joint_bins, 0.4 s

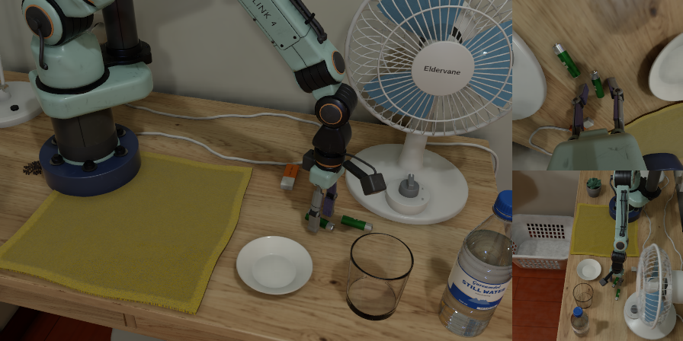R joints -35 54 8 93 8 33 12, 327 267 24, 0 0 -100, 39 -92 0, 34. Camera 776 -133 582, -67 41 -62, 51 86 2

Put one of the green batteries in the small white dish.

128 129 128 127 128 128 128 94
